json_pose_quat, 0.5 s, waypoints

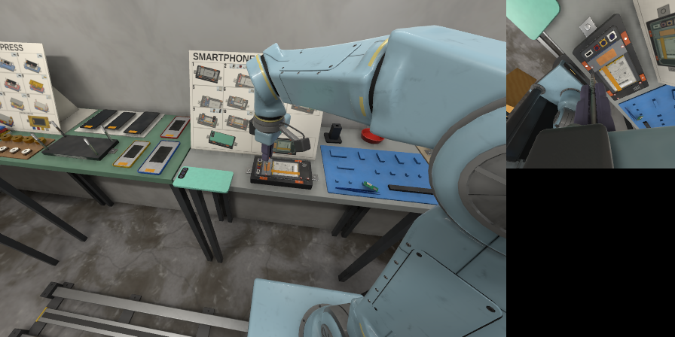R 382 212 104, 0 0 -100, 91 -42 0, 7. Base. Head 8 46. Camera 20 196 427, 69 10 -72, 14 -99 0
{"arm": {"position": [0.382, 0.212, 0.104], "rotation": [0.001, 0.841, 0.540, -0.001], "gripper": 0.007}, "base": [0.000, 0.000, 0.000], "head": [0.141, 0.802]}

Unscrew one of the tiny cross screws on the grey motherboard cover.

{"arm": {"position": [0.383, 0.215, 0.102], "rotation": [0.003, 0.984, 0.177, 0.003], "gripper": 0.000}, "base": [0.000, -0.001, 0.000]}
